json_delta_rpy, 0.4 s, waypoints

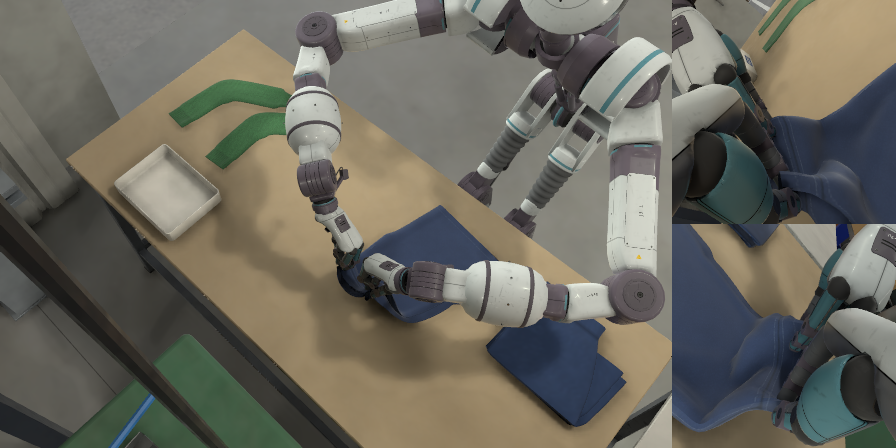R 765 -44 119, 27 4 -96, -1 100 4, 0, tips 22 58 152, 24 78 154, 9 56 78. L 759 72 118, 28 -8 -96, -1 100 -9, 0, tips 23 -46 152, 25 -69 154, 9 -56 79. Base. Camera 1239 539 1677, -30 -38 -88, -76 65 -2

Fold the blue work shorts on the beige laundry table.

{"right": {"position": {"x": -14.8, "y": -0.2, "z": 11.6}, "rotation": {"roll": 0.3, "pitch": -5.3, "yaw": 0.0}, "thumb": {"thumb_x": 3.6, "thumb_y": 30.2, "thumb_z": -15.6}, "index": {"index_x": 5.7, "index_y": -31.8, "index_z": -12.9}, "middle": {"middle_x": 0.0, "middle_y": -0.3, "middle_z": 0.3}}, "left": {"position": {"x": -14.7, "y": -0.2, "z": 10.9}, "rotation": {"roll": -0.3, "pitch": -5.3, "yaw": 0.1}, "thumb": {"thumb_x": 3.0, "thumb_y": -32.5, "thumb_z": -14.2}, "index": {"index_x": 5.9, "index_y": 31.9, "index_z": -16.1}, "middle": {"middle_x": 0.0, "middle_y": -0.4, "middle_z": -0.4}}}
